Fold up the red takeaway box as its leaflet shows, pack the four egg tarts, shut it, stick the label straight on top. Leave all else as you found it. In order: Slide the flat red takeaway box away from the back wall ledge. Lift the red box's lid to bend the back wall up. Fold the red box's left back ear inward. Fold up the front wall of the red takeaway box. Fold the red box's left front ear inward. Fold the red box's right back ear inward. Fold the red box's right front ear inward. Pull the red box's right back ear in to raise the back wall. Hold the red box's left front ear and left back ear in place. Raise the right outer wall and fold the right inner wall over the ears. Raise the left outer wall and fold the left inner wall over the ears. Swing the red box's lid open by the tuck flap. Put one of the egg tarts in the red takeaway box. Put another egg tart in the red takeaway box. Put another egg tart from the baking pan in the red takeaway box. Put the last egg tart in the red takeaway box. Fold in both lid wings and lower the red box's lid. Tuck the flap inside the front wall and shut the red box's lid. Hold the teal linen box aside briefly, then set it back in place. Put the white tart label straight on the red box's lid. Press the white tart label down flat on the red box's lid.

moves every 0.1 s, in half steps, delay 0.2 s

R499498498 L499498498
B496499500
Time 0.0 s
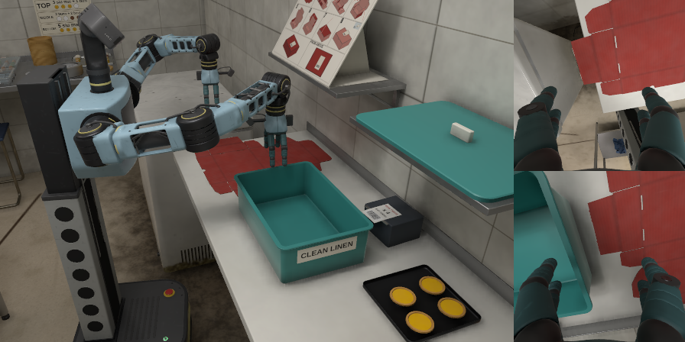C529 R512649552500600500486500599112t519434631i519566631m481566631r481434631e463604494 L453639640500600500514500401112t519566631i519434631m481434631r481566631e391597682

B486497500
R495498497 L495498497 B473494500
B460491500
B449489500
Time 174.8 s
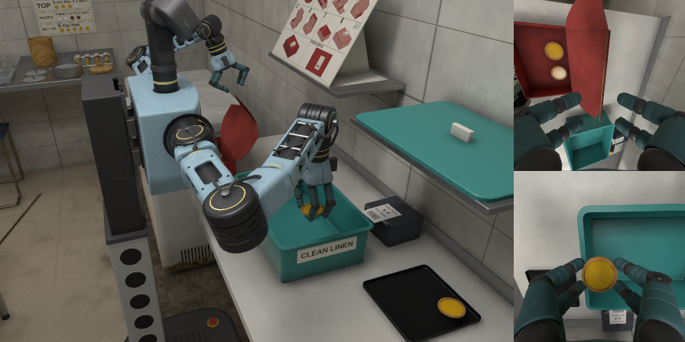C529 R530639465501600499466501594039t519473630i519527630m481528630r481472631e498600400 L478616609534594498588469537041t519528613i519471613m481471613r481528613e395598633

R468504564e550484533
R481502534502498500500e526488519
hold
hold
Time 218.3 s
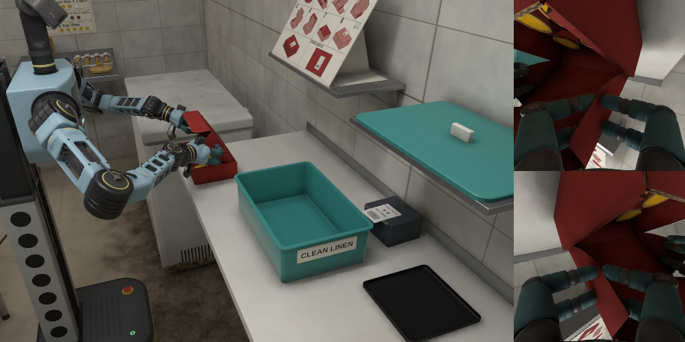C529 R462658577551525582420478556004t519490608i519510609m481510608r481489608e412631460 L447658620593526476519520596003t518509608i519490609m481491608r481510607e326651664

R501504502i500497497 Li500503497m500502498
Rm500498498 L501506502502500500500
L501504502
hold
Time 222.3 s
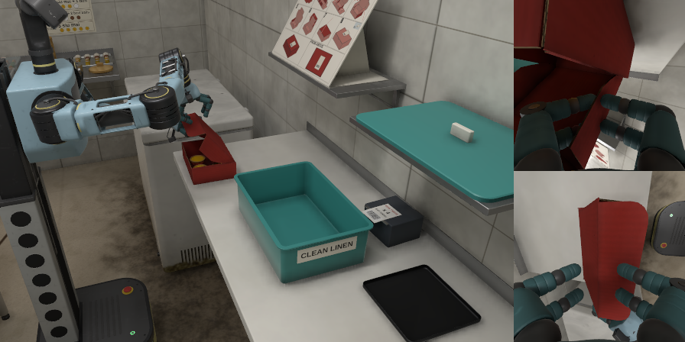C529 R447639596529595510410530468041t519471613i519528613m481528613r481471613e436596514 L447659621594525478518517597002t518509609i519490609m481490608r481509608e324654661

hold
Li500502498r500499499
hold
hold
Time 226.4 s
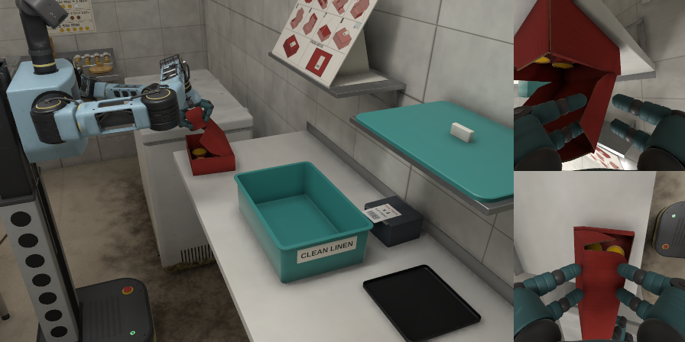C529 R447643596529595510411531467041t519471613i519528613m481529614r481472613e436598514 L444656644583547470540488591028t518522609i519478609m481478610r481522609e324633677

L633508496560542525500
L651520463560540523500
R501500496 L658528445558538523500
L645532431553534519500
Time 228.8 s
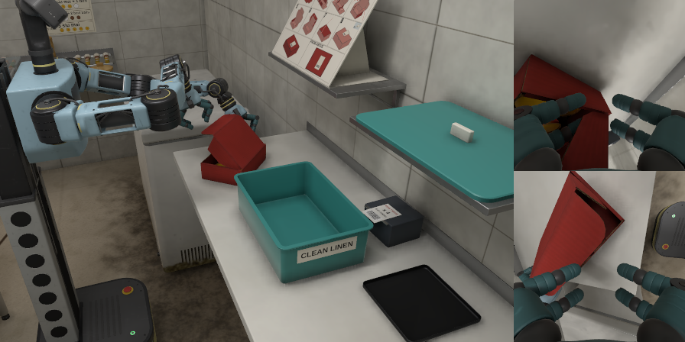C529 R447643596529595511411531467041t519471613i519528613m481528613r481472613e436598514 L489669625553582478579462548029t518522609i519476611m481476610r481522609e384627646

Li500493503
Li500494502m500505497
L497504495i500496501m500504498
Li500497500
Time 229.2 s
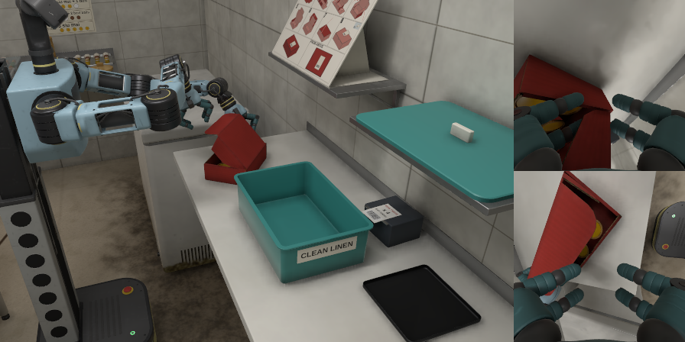C529 R447643596529595511411531467041t519471613i519528613m481528613r481472613e436598514 L489668625553582478579462548032t518522609i519474612m481479609r481522609e384627647

R494502490502504500500 L497504495496498499500i500498500
R483504469506510501500 L497502495489498501500i500499500
R469508443512520501500 L495500495483498504500i500499500m500502499
R453514414520532503500 L493498494478500505500i500501500
R450520395524540504500 L489496495478500505500i500501500
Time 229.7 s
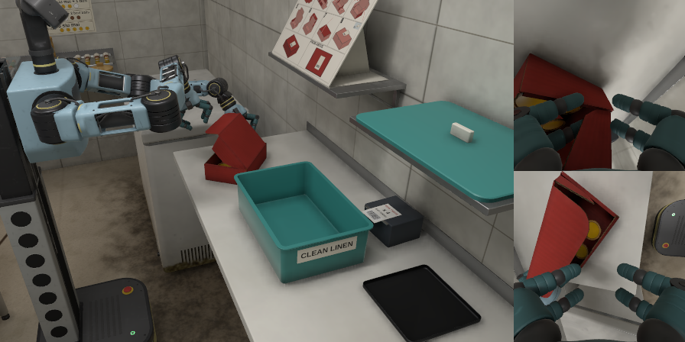C529 R445644592529595512409532472041t519471613i519528613m481528613r481472613e437599510 L489668624553581475579464550031t518522609i519475611m481480608r481522609e384627647

R460532389525542506500 L482494500483500504500i500501500m500501500
R481544392523540506500 L472494503489500503500i500501500m500499500
R512562404521538505500 L465496508493500502500i500502499m500498501
R536576412519536505500 L462498511
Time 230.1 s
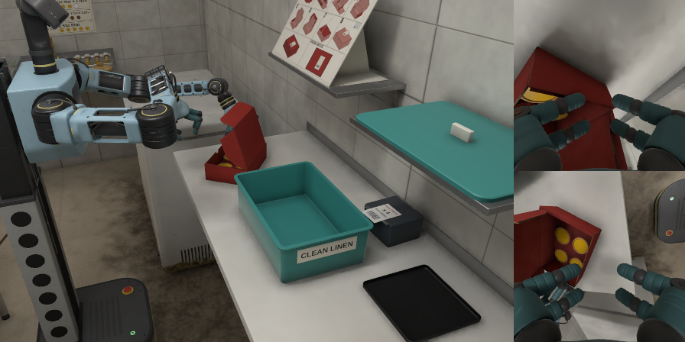C529 R440648576531593519405532496041t519471613i519528613m481528613r481472613e436603491 L487668624551580467580471553030t518522609i519476610m481481608r481522609e383628648

R553586418519534505500 L463500518i500502499m500498501
R562590425517532504500 L466500529
R562590431516528502500e457526423 L477500544
R561586447514524501500 L489500561
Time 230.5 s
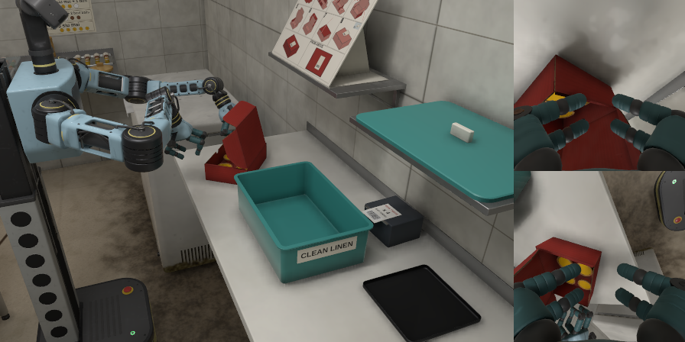C529 R447660563532592523406528518041t519471613i519528613m481528613r481472613e430610474 L482667627550579466580472553028t518522609i519478610m481479609r481522609e378630653

R557582471 L504500573
R553576493 L517498574
R549568508 L519500563
R542558515 L516498545
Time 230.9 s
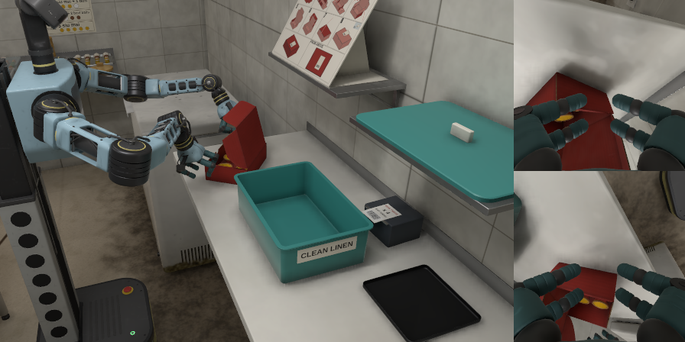C529 R456674557533591525408526529041t519471613i519528613m481528613r481472613e426614469 L482668637550579465580473553028t518522609i519478609m481478609r481522609e378629655

R528542511 L508498527
R515524508
L499498504
hold
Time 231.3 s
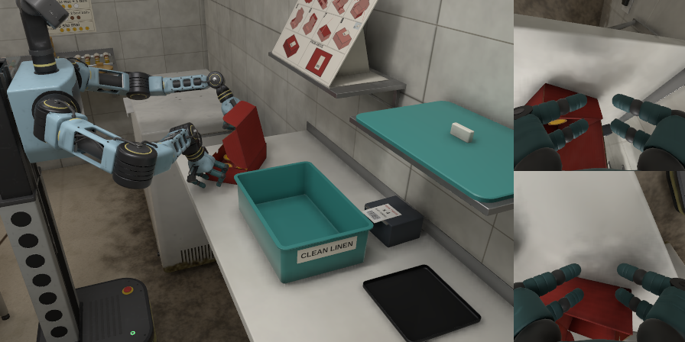C529 R462682559533591525408526529041t519471613i519528613m481528613r481472613e427617472 L484668642550579465580473553028t518522609i519478609m481478609r481522609e380626653

R500500502
hold
hold
hold
hold
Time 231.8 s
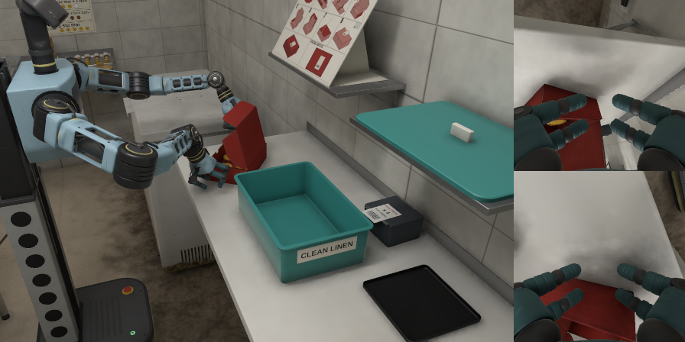C529 R463682560534591525408526529041t519471613i519528613m481528613r481472613e427617472 L484668643550579466580473553028t518522609i519478609m481478609r481522609e380626653

hold
R498498501
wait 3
R500498502 L497506495507512496500
R499498504500500498500 L499514489515526489500
R500498506 L498520485520536486500
R500498506502500499500 L499522481522542485500
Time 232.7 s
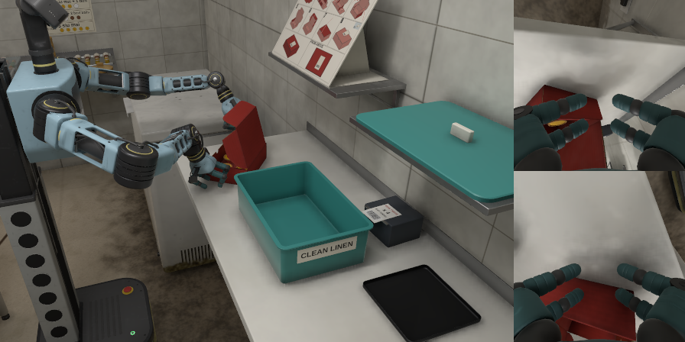C529 R463682560534591525408526529041t519471613i519528613m481528613r481472613e428617473 L484669642550580465582470548028t518522609i519478609m481478609r481522609e380626653

R500498506 L499524481523542483500
R500498506503498497500 L499524481523544483500
R500498506 L499524481525542483500
R500500506 L499524481525542483500
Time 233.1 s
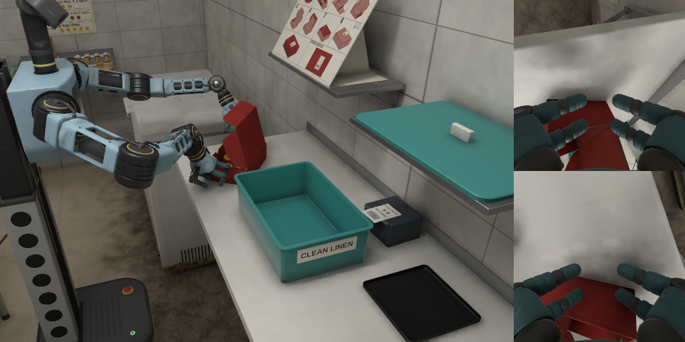C529 R463682561534590526408527529041t519471613i519528613m481528613r481472613e428617473 L485672639548580464587458525028t518522609i519478609m481478609r481522609e381627651

R500500506500498498500 L499524481525542483500
R499500506 L499524481522542485500
R499498506501498496500 L499524481522542485500
R499498506 L499524479520538486500
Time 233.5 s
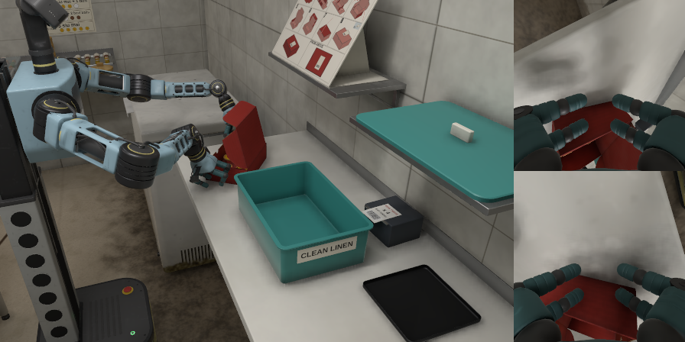C529 R464682562535590527408528528041t519471613i519528613m481528613r481472613e428617474 L485677637547580463586449498028t518522609i519478609m481478609r481522609e383627649

R500498506 L494526474515528489500
R500498506 L491528471510518492500
R501498511500500498500 L489522470
R502498515 L488512472
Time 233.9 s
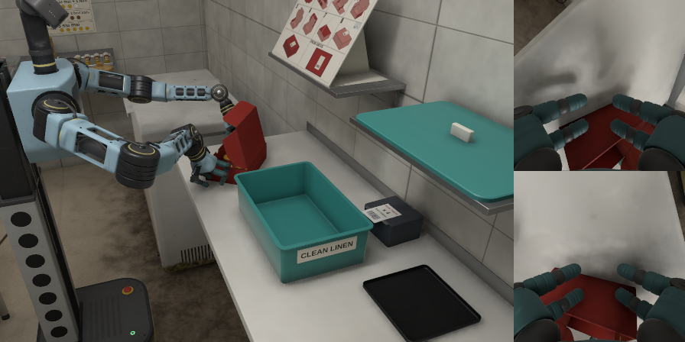C529 R464682563536589528408529528041t519471613i519528613m481528613r481472613e428618474 L485681633545581463581445479028t518522609i519478609m481478609r481522609e384628646

R502498517 L489504479
R502498515 L492500484
hold
L495498495
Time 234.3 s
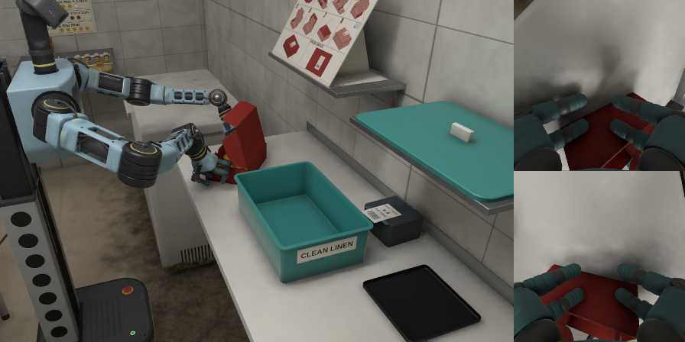C529 R464682565537589528409529528041t519471613i519528613m481528613r481472613e429618476 L484683629545581463580445477028t518522609i519478609m481478609r481522609e382630647

hold
R499498504
Rm500501501
Rr500499501
Lr500499500
R497498503500498500500 L493498496500498500500
R498498501500496500500 L486498497500496500500
R496498501500492500500 L476498498500490500500
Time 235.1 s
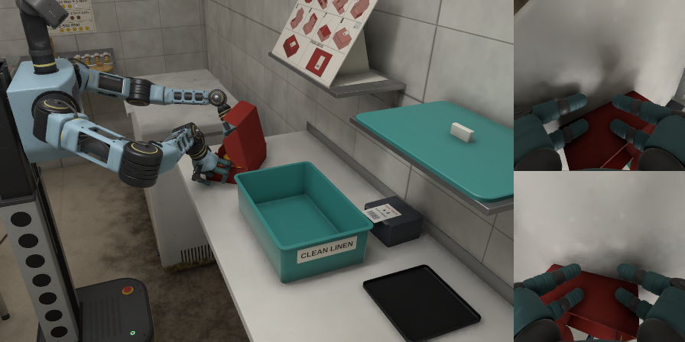C529 R465682565537589528408529528041t519471613i519528613m481528613r481471613e429618476 L483683629545581463580445476028t518522609i519478609m481478609r481522609e382631647

R494498499500488500500 L463498499500486500500
R492498498500482500500 L449500500500482500500
R490498498500478500500 L436500501498478500500m500500501
R490500498500472500500 L424500500498472500500
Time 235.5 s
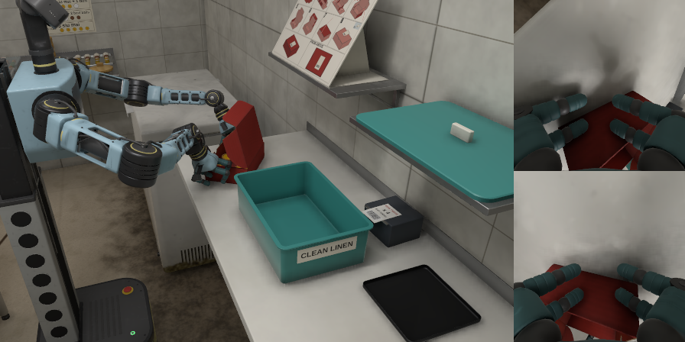C529 R464682565535589530407529522041t519471613i519528613m481528613r481471613e429618475 L479683630548581466581445481028t518522609i519478609m481478609r481521609e376634653

R490500498500470500500m500502501 L416500498498470501500e421530552
R488500499502466500500 L408500496498466501500
R488500499502464500500 L404500495498464501500
R489498501500464500500 L403500492498464500500
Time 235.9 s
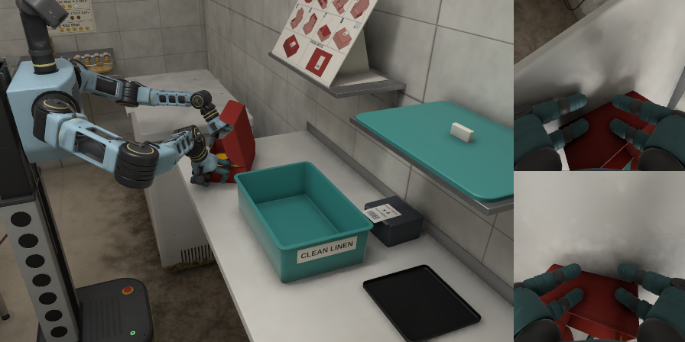C529 R463682564530589535405529507041t519471613i519528613m481528613r481471613e427617472 L468683631552581474583444494028t518522609i519478609m481479609r481521609e364638662

R489498503500464500500 L402500490500464500500
R490498508500464500500 L404502488500464502500
R490498508500466498500e503490503 L408502488498464501500r500501500
R491500510500468498500 L417500486498466501500
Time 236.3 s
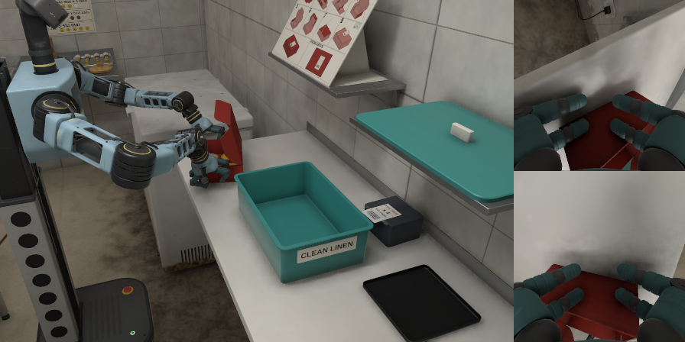C529 R461682564522589540405529489041t519471613i519528613m481528613r481471613e427616471 L453683630557581484582444510028t518522609i519478609m481479609r481521609e351640668

R491500510500470500500 L425500486498470500500m500498501
R491500510500476500500r500499500 L437500486500474500500
R491500510500480500500m500502501 L448500487500478500500r500499500
R492500508500486500500 L461500490500484502500
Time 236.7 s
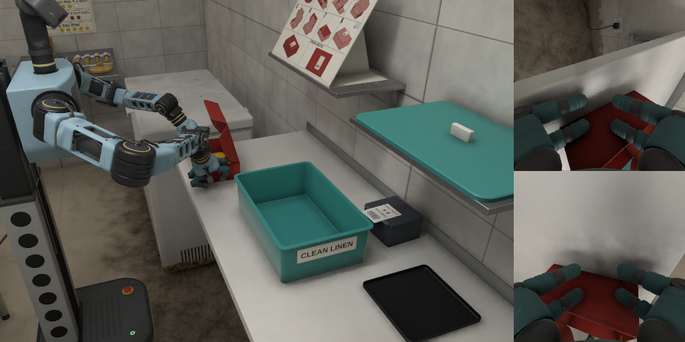C529 R460682565516589543408529473041t519471613i519528613m481528613r481471613e427615471 L441683629559581493580444524028t518522609i519478609m481479609r481522609e342641670

R494500507500490500500 L471500491500488502500
Lm500497502
hold
hold
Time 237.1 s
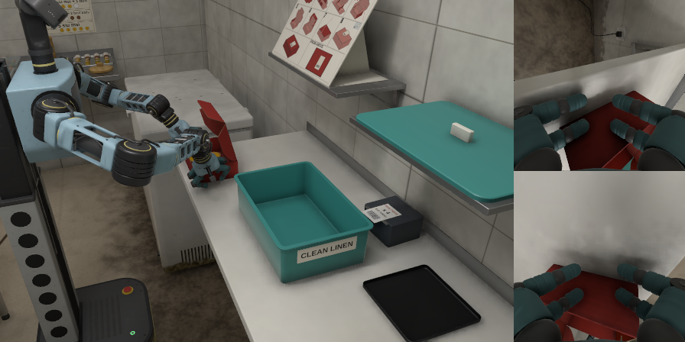C529 R460682566513589544410529467041t519471613i519528613m481528613r481471613e427615472 L436683628559581497578445530028t518522609i519478609m481479609r481522609e339641671

Rm500503501
hold
Lm500496502
Rt500503497i500497498m500498498r500503497
R499498498t500507496i500497497r500507496 L495500503
R500496492t500503497m500497497r500503497 L494500509
R502492482t500503499i500497498m500497498r500503498 L487496517
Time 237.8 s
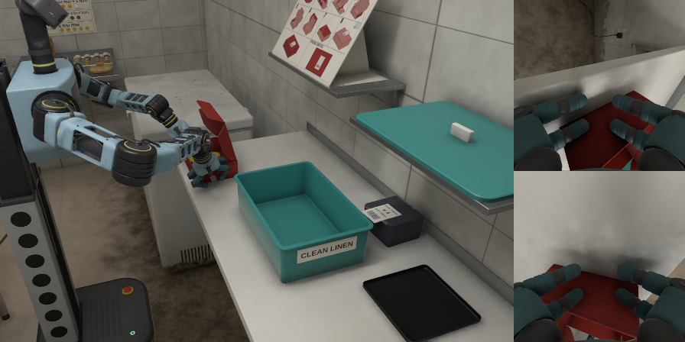C529 R460682566512589544411529466038t519473611i519527612m481528612r481473612e427615472 L436683628558581498578445530028t518522609i519478609m481479609r481521609e339641671

R502488474502502500500t500502499i500496499m500497498r500502499 L484488523498498500500m500499500
R502474466507512504500t500501500i500499500m500499500r500500499 L481474526488490499500m500502499
R503458462515524508500t500504498i500496498m500495498r500505498 L479458528473478500500
R501440461521538514500t500501500i500499500m500498500r500501500 L477442525461468501500m500502499
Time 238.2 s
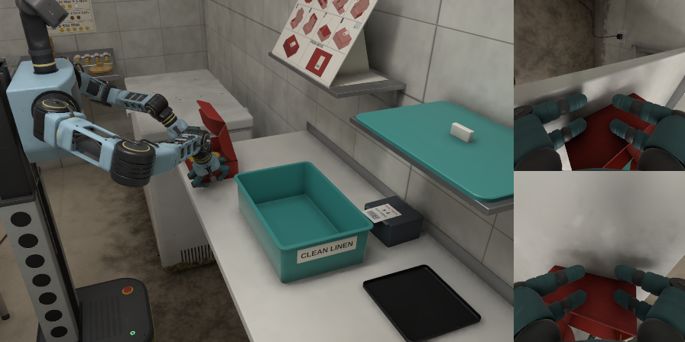C529 R460681564512589545410529467030t519477609i519524610m481525610r481476609e426614469 L434682630558581497578445531028t518522609i519478609m481476610r481521609e336639673

R501430463529550517500t500503499i500495498m500496498r500504499 L478432523451460500500
R504424474533556518500t500499501i500500501m500499500r500499501 L483428518444456501500
R509426488534558521500i500501500m500500501 L493428513442454500500
R520428511534558521500m500501501 L511432505442454500500
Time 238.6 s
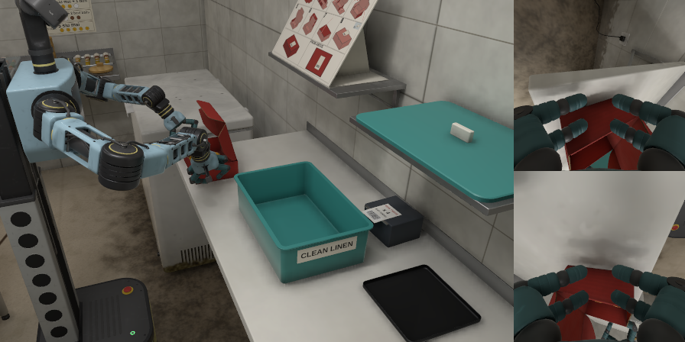C529 R461672558517584552404525490025t519480608i519521608m481521608r481479608e420611460 L431673634560580491570454555028t518522609i519478609m481478609r481521609e330634676

R528434530534556521500i500501500 L530438497442454500500
R528446538529550517500 L544442490444456501500
R524458535524540512500 L547448487448460502500
R515472524517526508500 L536462488461470501500
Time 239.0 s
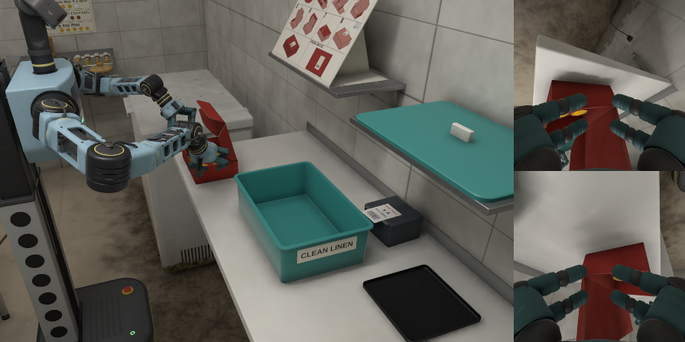C529 R464661560525576560404513524028t519478609i519522609m481522609r481478609e418610458 L433663635563575482553476582028t518522609i519478609m481478609r481521609e330635676

R509482515509516504500 L523474491475480500500
R502490507
L503494497494494499500
L500498498
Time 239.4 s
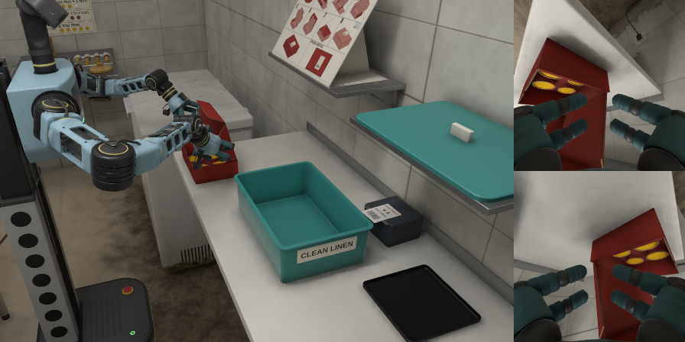C529 R467656564531572562408506539028t519478609i519522609m481522609r481478609e420610460 L439657633566572477539494592028t518522609i519478609m481478609r481521609e334637674

hold
hold
hold
hold
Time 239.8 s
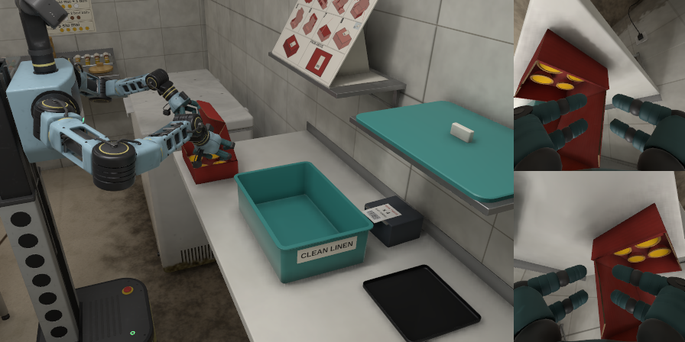C529 R467656564531572562408506539028t519478609i519522609m481522609r481478609e420610460 L439657633567571477537496593028t518522609i519478609m481478609r481521609e334638674

R513494522498492500500t500505500i500495500m500495500r500505500 L522490495502502500500t500495500i500505500m500505500r500495500
R528488544498484500500e536494544 L546482489501504502500
R535486556498484500500t500505500i500495500m500495500r500505500e545494559 L562478484501504502500t500495500i500505500m500505500r500495500
R533488558t500505500i500495500m500495500r500505500e539498557 L560482482t500495500i500505500m500505500r500495500e573504479
R522490545t500505500i500495500m500495500r500505500 L546486482t500495500i500505500m500505500r500495500
R511490530t500505500i500495500m500495500r500505500 L528490486t500495500i500505500m500505500r500495500
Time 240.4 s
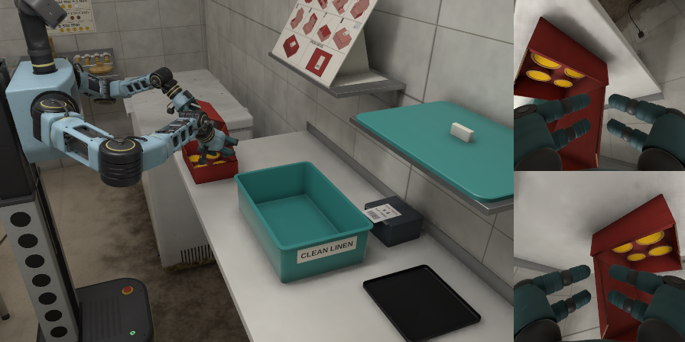C529 R471655570527573563406506533018t519484609i519517609m481517609r481483609e425610467 L446655632565572476538496592017t518517609i519483609m481483609r481516609e344639671

R504492517t500505500i500495500m500495500r500505500 L515494491t500495500i500505500m500505500r500495500
Rt500505500i500495500m500495500r500505500 L507496496t500495500i500505500m500505500r500495500
Rt500505500i500495500m500495500r500505500 Lt500495500i500505500m500505500r500495500
Rt500505500i500495500m500495500r500505500 Lt500495500i500505500m500505500r500495500
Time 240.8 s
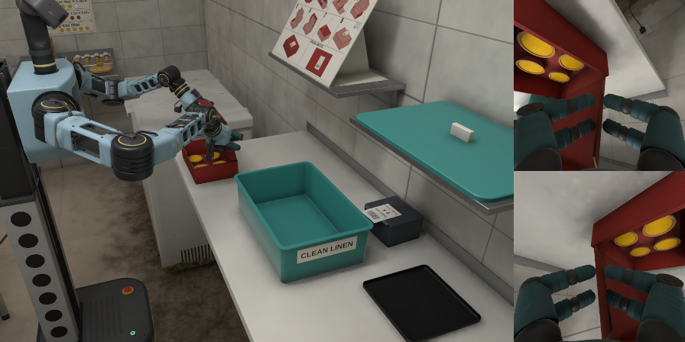C529 R474653575526573563405506532005t519490609i519512609m481511609r481488609e428610471 L451653630565572476539495592005t518510609i519489609m481489609r481511609e348639670

Rt500502500i500497500m500495500r500505500 Lt500498500i500501500m500505500r500501500
Rt500501498i500499498m500498498r500501498 Lt500499498i500503497m500502498r500498498
Rt500502497i500496496m500497496r500503496 Lt500498497i500505495m500503496r500495496
Rt500504496i500494494m500495494r500506494 Lt500497496i500507494m500505495r500493495
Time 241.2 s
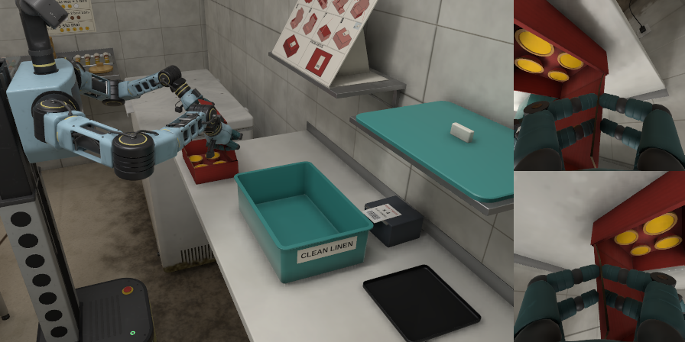C529 R474653576526573563406506532000t519494610i519509610m481507610r481492610e428610471 L451653630565572476539495592000t518507610i519492610m481493610r481509610e349639670

Ri500494496r500505496 Li500506496
R498498500t500503498i500495497m500495497 Lt500497498
Lm500504497r500495497
R498498501501502502500 L499498498496498501500
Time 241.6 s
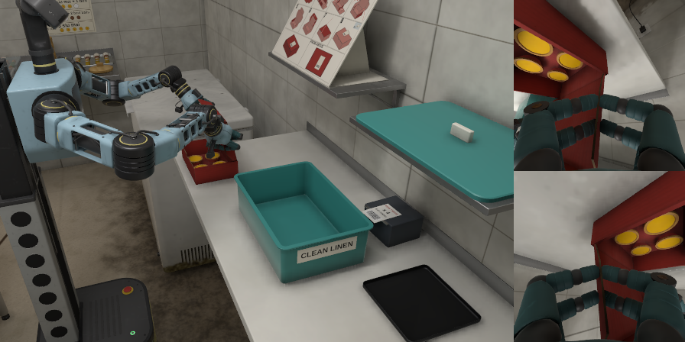C529 R474653576526573563406506532000t519494608i519508608m481507608r481493608e428610471 L452653630565572476539495592000t518507608i519493608m481493608r481507608e349639670

R495498503506512510500 L500498492482488508500
R492498506510522517500 L501496486466478512500
R492498508515530522500 L504494484458472512500
R492498508516534527500 L506494485456470512500
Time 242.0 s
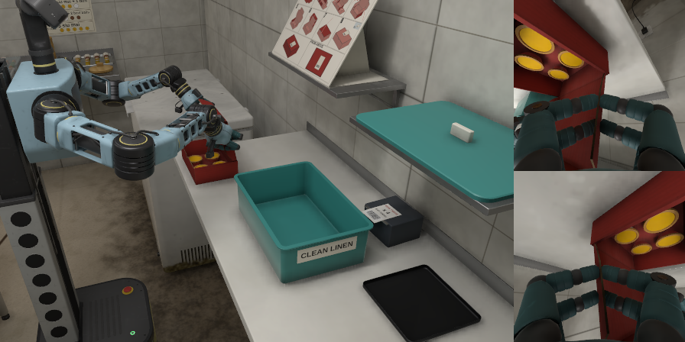C529 R474653576527573563407502537000t519494608i519508608m481507608r481493608e428610471 L452653629565572474534503594000t518507608i519493608m481493608r481507608e349640669

R493496511519534530500 L508494485456470510500
R494496515521532532500 L508494485459468508500
R494496515525532533500 L508494485462468503500i500506495m500506495
R496496517525530533500 L508494485465468500500
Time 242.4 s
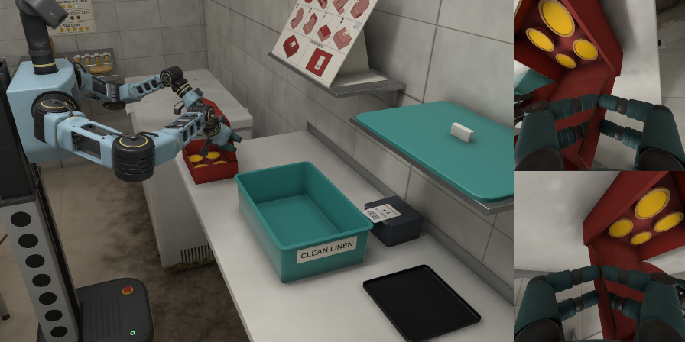C529 R473653578527571565416484552000t519494608i519508608m481507609r481493608e428611471 L453653627565569468517527595000t518507608i519492610m481492610r481507608e350643667

R496496517526530527500 L508494485466468496500
R496496517527532523500i500494495m500494494 L506498485471472491500
R496496517528532519500 L494504484483482479500
R492498515528528513500 L482512483496492466500
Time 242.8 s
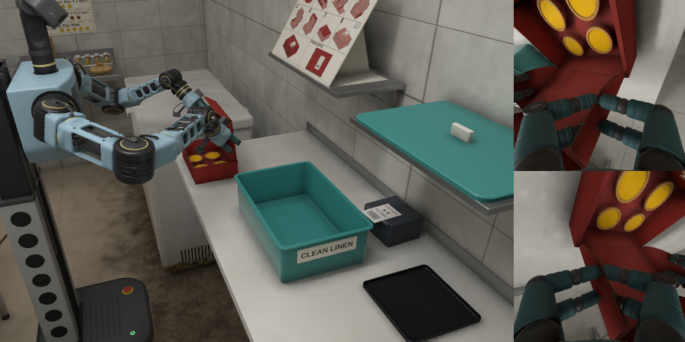C529 R473652580528566570431464562000t519493608i519509610m481508610r481492608e427613471 L455652625572562469501544590000t518507608i519491611m481491611r481507608e348647664

R485504509526518494500 L473516485507500454500t500497499i500509492m500508492r500495497
R475510500527508476500i500492493m500492493r500503500 L471518485511504455500
R468516494526500463500 L478514488510504467500
R467516494522496462500 L486508490505504481500t500498501r500496499
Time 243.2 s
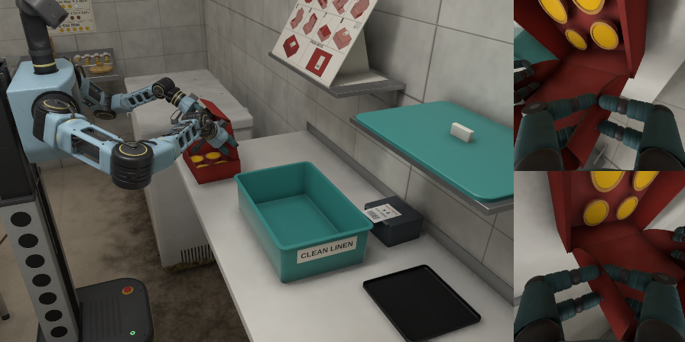C529 R472653581537556574439455565002t519492609i519510611m481510610r481494606e425617469 L452653623583547471507543590001t518507607i519490611m481490611r481507608e338651663

R474512496515494471500i500491492m500491492r500501502
hold
Li500510491m500510491
Rt500504500i500491491 L499500496500502498500
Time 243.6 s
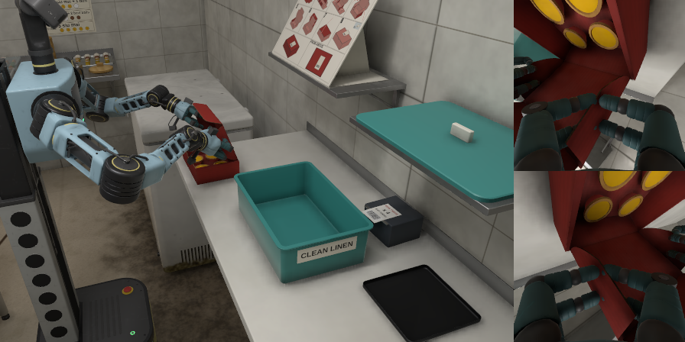C529 R469654580544542579431460560001t519493608i519510611m481510611r481493607e421622464 L451654622586542471511540591002t518508608i519490611m481490611r481507608e334653662

L499498496
hold
R493500502503498497500t500503500i500491491 L497500495503502497500t500498501i500509491m500509491r500498500
R490506500504496484500t500502500i500492492m500492492r500501501 L491508494509500488500i500508492m500508492r500499501
R484514496506492475500t500502501i500493493m500493493 L487514495517498480500t500499501i500507493m500507493
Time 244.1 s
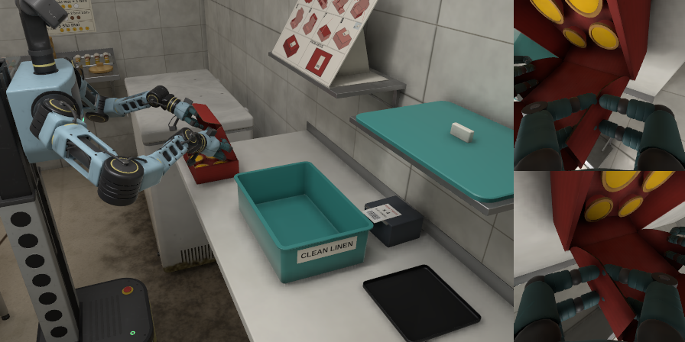C529 R468655580544541579430460560002t519493608i519510611m481510611r481493607e420623464 L451654622587541472511539591002t518508608i519490611m481490611r481507608e333653662

R481518493507492465500i500494494m500493494r500500502 L483518494521498474500m500506494
R481522493507490463500m500494494 L481520493526498471500i500506494r500499501
R481522493506490460500 L481522493526498469500
R483522494505492462500i500494495 L481520493526498471500m500505495e454532453
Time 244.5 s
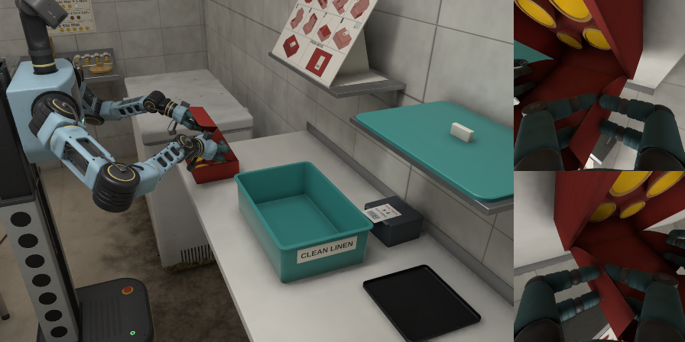C529 R466657579547532582423470556002t519493608i519511611m481510611r481492608e416628462 L449657622591533477513529595001t518508608i519490611m481490610r481508608e328656659

R487516495t500501501m500494495 L487514495517498480500
Li500505495
R494504500502498492500 L497502497
Rm500495495 Lm500504496
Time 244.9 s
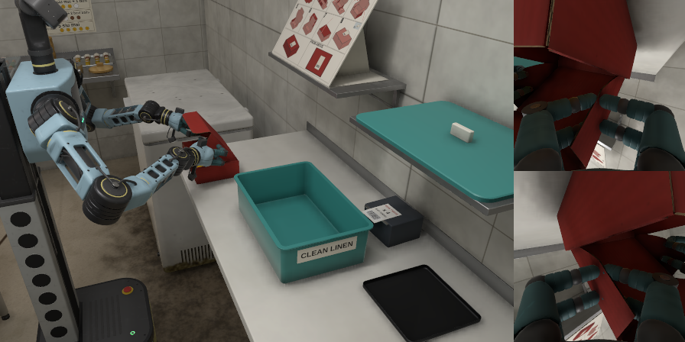C529 R464659578549523584418481553002t519493609i519511611m481510611r481492608e411635461 L447659622595524481515517597001t518507608i519490610m481491610r481508608e322660653

L499500498
Rt500501500
R498500501
Ri500496497m500496497r500500501
Rt500501500i500499499m500499499r500500501
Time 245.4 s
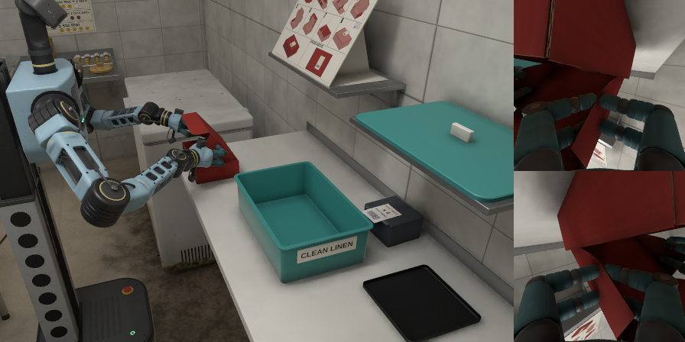C529 R464659578549522584417481553003t519493608i519511611m481510611r481492608e410636461 L447659622595524482515517598001t518507608i519490610m481491610r481508608e322660652

R498500500t500498500i500502500m500502500r500498500
Rt500496500i500504499m500504499r500496500
Rt500492500i500507499m500507499r500493500
Rt500483501i500515500m500516499r500482502
Rt500478504i500515502m500516502r500482504
Rt500482504m500511502r500487504
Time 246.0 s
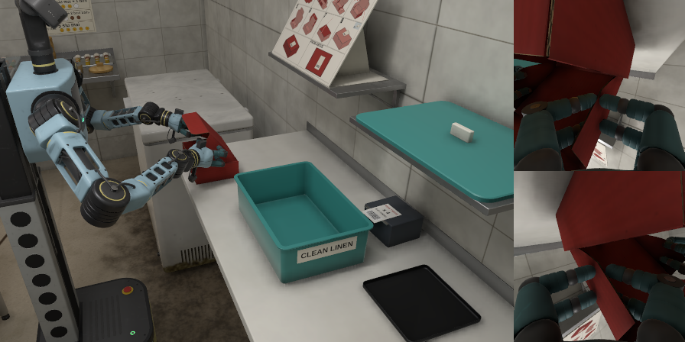C529 R464659578549522584417481553019t519483609i519519611m481518611r481484609e410636461 L447659621595524482515516598001t518508609i519491610m481490610r481508609e322660652

Rt500494503i500505502
Rt500499501
R498500500
hold
R497500497
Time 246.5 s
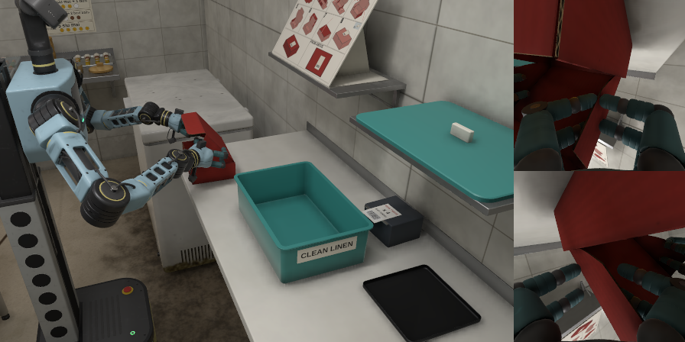C529 R464659578549522584417482553042t519471613i519529613m481529613r481472612e410636461 L447659621595524482515516598000t518507609i519491610m481491610r481507609e322660653

R491500494
R480500489
R465502483
R452504478
R443504473
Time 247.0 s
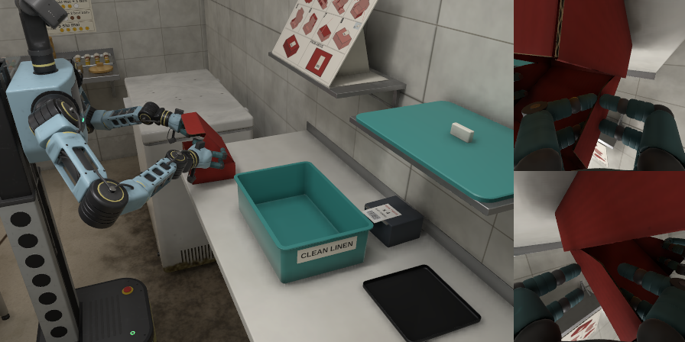C529 R462660577549522584417482553042t519471613i519529613m481529613r481472612e408636459 L447659621595524482515516598000t518507609i519491610m481491610r481507609e322660653

R442502469
R448500462
R460496453
R480488439
